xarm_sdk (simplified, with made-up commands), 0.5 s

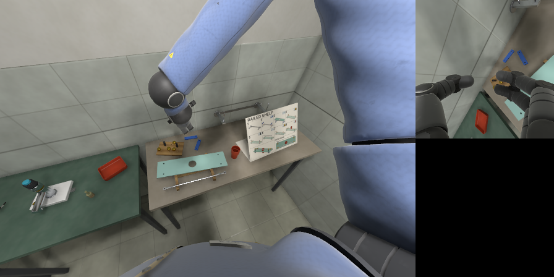R 690 61 358, 74 14 -66, -51 -52 -68, 40, tips 0 -32 160, 15 30 160, -15 30 160. Base. Camera 135 -14 792, 67 -9 -74, -14 -99 0
arm.set_servo_cartesian([689.7, 60.6, 358.4, -133.9, -18.2, -62.9])
arm.set_gripper_position(221)
arm.move_thumb(0.0, -32.1, 160.0)
arm.move_index(15.2, 29.9, 160.1)
arm.move_middle(-15.2, 29.9, 160.1)
base.move(0.0, 0.0, 0.0)

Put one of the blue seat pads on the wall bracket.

arm.set_servo_cartesian([711.2, 35.2, 361.5, -132.5, -1.2, -76.4])
arm.set_gripper_position(216)
arm.move_thumb(0.0, -32.7, 158.7)
arm.move_index(15.2, 28.2, 159.7)
arm.move_middle(-15.2, 28.2, 159.7)
base.move(0.1, 0.0, 0.0)
